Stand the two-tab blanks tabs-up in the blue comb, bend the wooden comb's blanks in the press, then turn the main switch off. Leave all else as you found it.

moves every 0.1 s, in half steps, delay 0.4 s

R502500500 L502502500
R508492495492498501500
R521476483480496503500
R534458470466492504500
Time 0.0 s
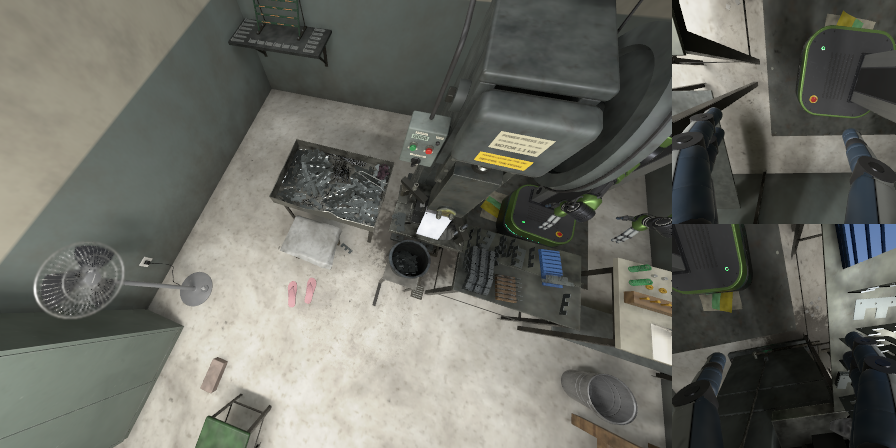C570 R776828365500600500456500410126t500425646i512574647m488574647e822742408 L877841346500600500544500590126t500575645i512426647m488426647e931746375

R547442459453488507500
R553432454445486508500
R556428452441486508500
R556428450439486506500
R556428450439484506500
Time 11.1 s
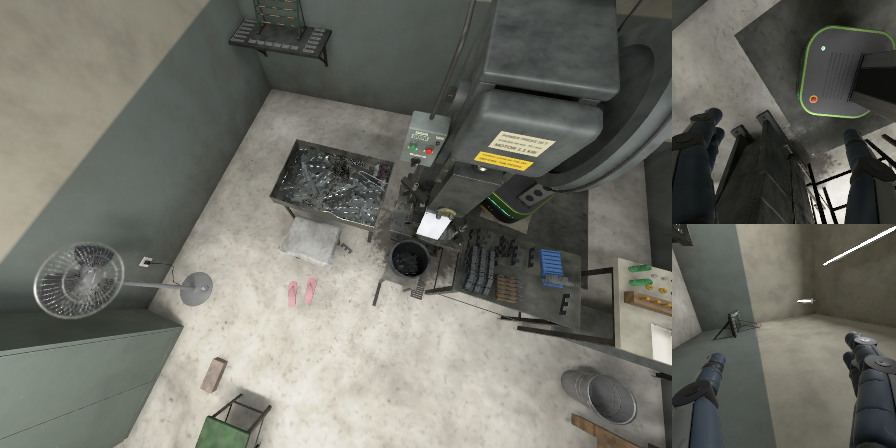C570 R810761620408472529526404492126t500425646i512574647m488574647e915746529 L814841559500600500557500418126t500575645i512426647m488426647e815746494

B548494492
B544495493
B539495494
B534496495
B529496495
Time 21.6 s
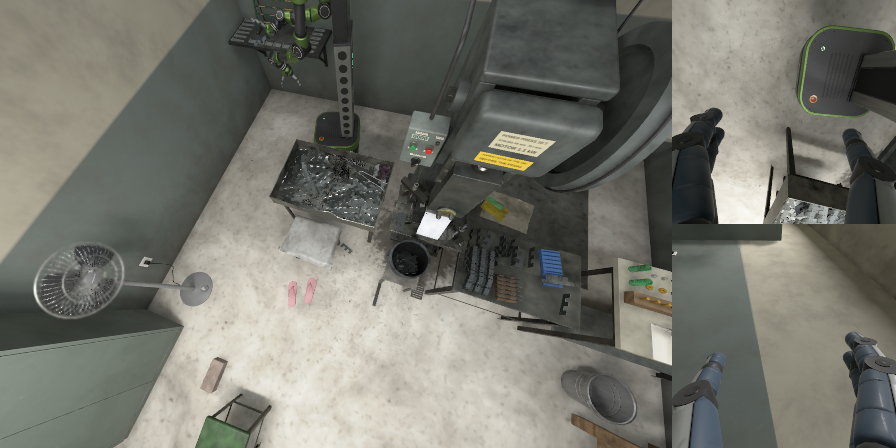C570 R325761719419472448523404515126t500425646i512574647m488574647e463746742 L375841683500600500600500491126t500575645i512426647m488426647e425746642

B555500502
B553500502
B551500502
B550500502
B548500502
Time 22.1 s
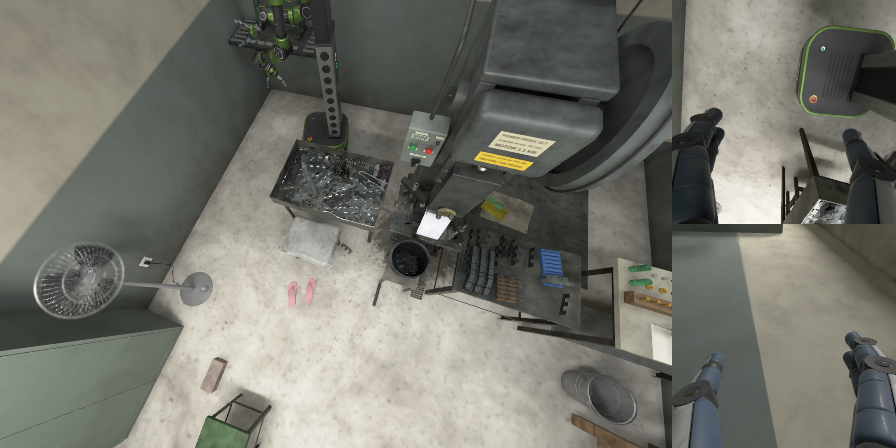C570 R294761721419472448523404515126t500425646i512574647m488574647e431746744 L344841685500600500600500492126t500575645i512426647m488426647e394746645

B546500501
B543500501
B541500501
B539500502
B537500502
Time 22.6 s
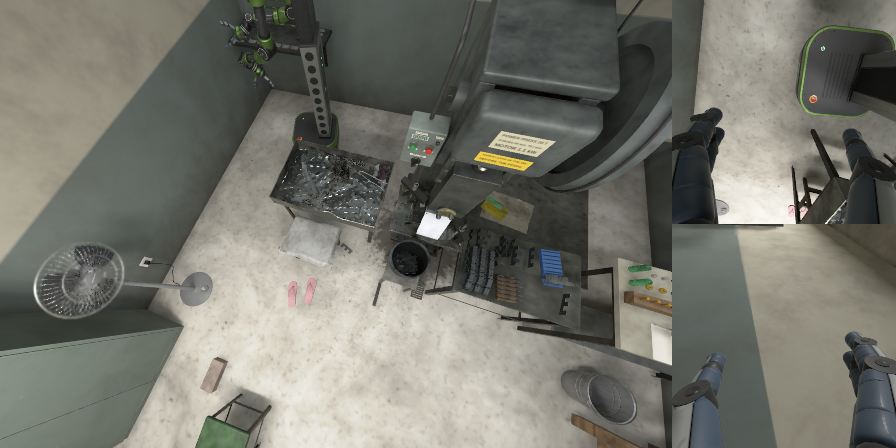C570 R267761722420472447523404516126t500425646i512574647m488574647e403746747 L317841687500600500600500492126t500575645i512426647m488426647e367746647

B534500501
B532500501
B530500501
B527501501
B524501501
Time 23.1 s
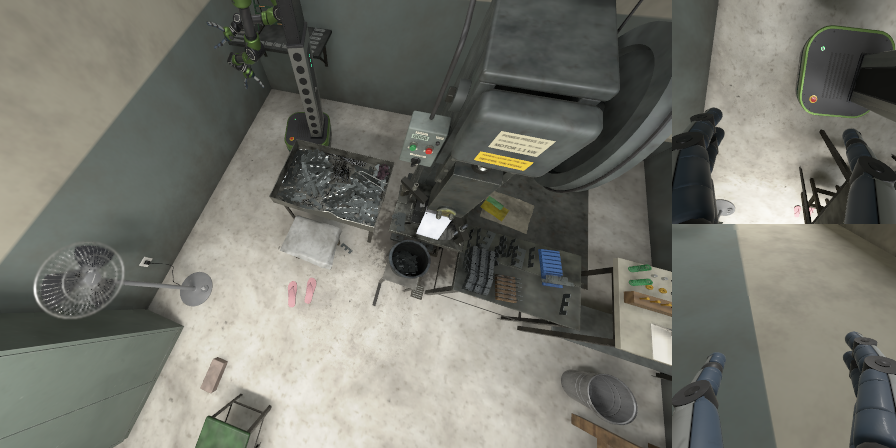C570 R246761723420472447523404516126t500425646i512574647m488574647e381746748 L296841688500600500600500493126t500575645i512426647m488426647e345746648

B522500501
B519499500
B516500500
B514500500
B511500501
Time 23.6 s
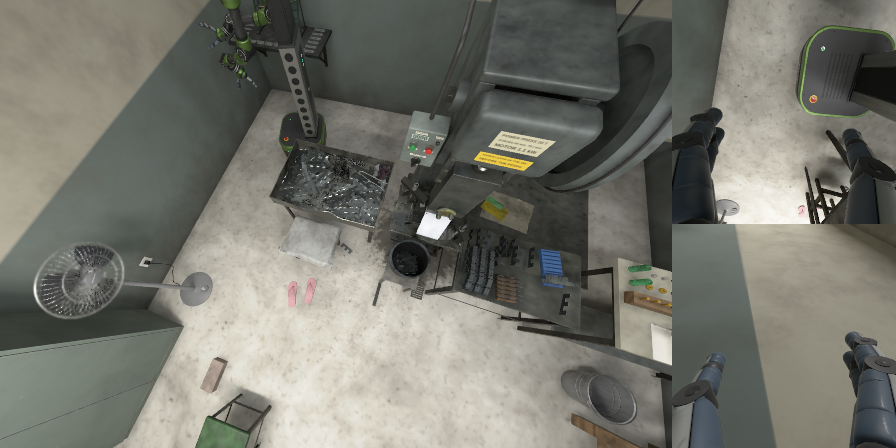C570 R231761723420472446523404516126t500425646i512574647m488574647e366746749 L281841688500600500600500493126t500575645i512426647m488426647e330746649

B508500501
B505500500
hold
B502500503
B503499510
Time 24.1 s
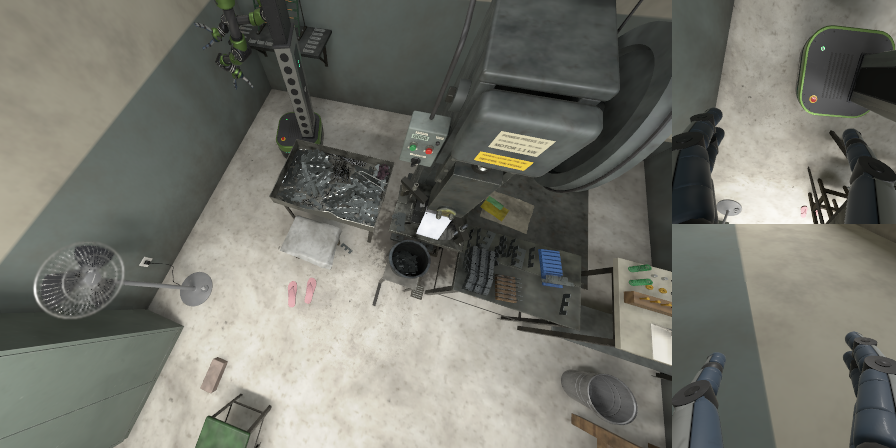C570 R223761724420472446523404516126t500425646i512574647m488574647e357746750 L273841689500600500600500494126t500575645i512426647m488426647e322746649

B506498520
B508496530
B511495539
B513495546
B516494554
